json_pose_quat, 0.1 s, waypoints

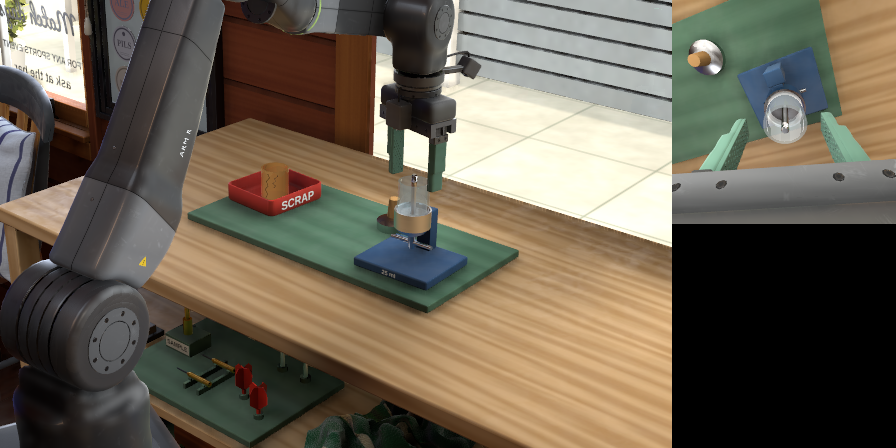R 612 199 161, 0 0 -100, 15 -99 0, 74. Base. Camera -195 -1047 754, 44 80 -41, 88 -47 1
{"arm": {"position": [0.612, 0.199, 0.161], "rotation": [0.001, 0.997, 0.074, 0.002], "gripper": 0.074}, "base": [0.000, 0.000, 0.000]}

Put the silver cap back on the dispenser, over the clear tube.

{"arm": {"position": [0.618, 0.214, 0.181], "rotation": [0.000, 0.997, 0.074, 0.001], "gripper": 0.080}}
